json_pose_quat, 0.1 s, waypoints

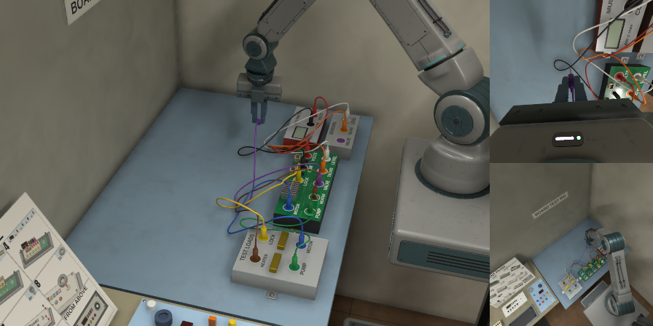R 544 -219 124, 1 -7 -100, -99 -11 0, 11. Base. Camera 215 1172 1008, 21 -78 -58, -96 -26 1
{"arm": {"position": [0.544, -0.219, 0.124], "rotation": [0.021, 0.744, -0.667, 0.026], "gripper": 0.011}, "base": [0.000, 0.000, 0.000]}

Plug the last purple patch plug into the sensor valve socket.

{"arm": {"position": [0.519, -0.234, 0.131], "rotation": [-0.017, 0.697, -0.717, -0.012], "gripper": 0.000}, "base": [0.000, 0.000, 0.001]}
